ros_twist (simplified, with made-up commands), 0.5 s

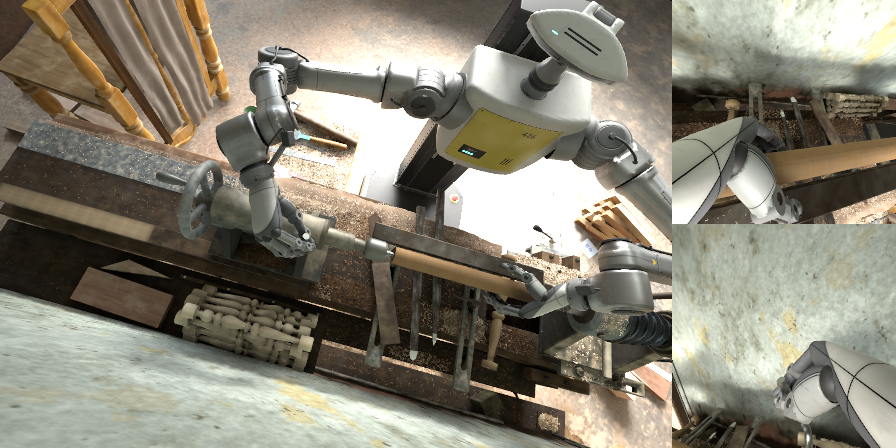R 570 -410 1092, 17 77 -62, 96 1 27, 0, tips 18 48 132, 24 56 135, 6 53 135, -13 60 135. L 500 48 971, -47 -67 -57, -77 0 64, 64, tips 12 -11 134, 25 -91 136, 6 -91 135, -11 -92 131. Camera 729 -383 1717, -33 2 -95, -25 96 11

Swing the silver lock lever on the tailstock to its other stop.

right_twist: {linear: {x: -0.002, y: 0.006, z: 0.006}, angular: {x: -0.02, y: 0.00, z: -0.01}}
right_gripper: {position: 0.000}
right_thumb: {thumb_x: -0.002, thumb_y: -0.021, thumb_z: 0.011}
right_index: {index_x: 0.003, index_y: 0.015, index_z: 0.008}
right_middle: {middle_x: 0.000, middle_y: 0.007, middle_z: 0.004}
right_ring: {ring_x: -0.001, ring_y: 0.016, ring_z: 0.006}
left_twist: {linear: {x: -0.001, y: -0.005, z: 0.000}, angular: {x: 0.00, y: 0.00, z: 0.00}}
left_gripper: {position: 0.059}
left_thumb: {thumb_x: 0.000, thumb_y: -0.008, thumb_z: 0.000}
left_index: {index_x: 0.000, index_y: 0.007, index_z: 0.000}
left_middle: {middle_x: 0.000, middle_y: 0.007, middle_z: 0.000}
left_ring: {ring_x: 0.000, ring_y: 0.007, ring_z: 0.000}
